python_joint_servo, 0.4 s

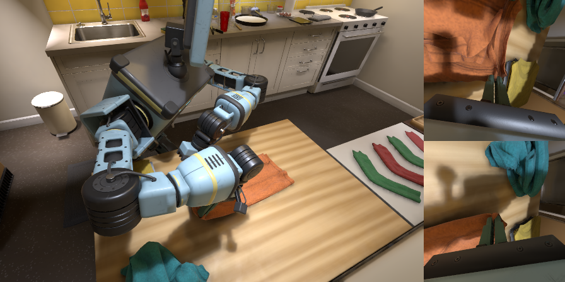R joints 149 50 -113 111 -71 112 -85, 417 -329 70, -38 -39 -84, -49 -68 54, 5. L joints 129 -10 -87 96 101 -59 63, 299 -239 68, -26 -49 -83, -58 -61 54, 5. Torso joints 273. Base. Camera 547 -615 648, -27 68 -68, 91 41 4
right.servo_j([2.596, 0.869, -1.977, 1.945, -1.241, 1.958, -1.476])
right.gripper.move(0.005)
left.servo_j([2.246, -0.173, -1.520, 1.674, 1.766, -1.035, 1.100])
left.gripper.move(0.005)
torso.move(0.273)
base.move(0.000, 0.000, 0.000)

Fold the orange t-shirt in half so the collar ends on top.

right.servo_j([2.593, 0.837, -1.965, 1.919, -1.228, 1.962, -1.470])
right.gripper.move(0.007)
left.servo_j([2.250, -0.152, -1.510, 1.678, 1.783, -1.055, 1.086])
left.gripper.move(0.006)
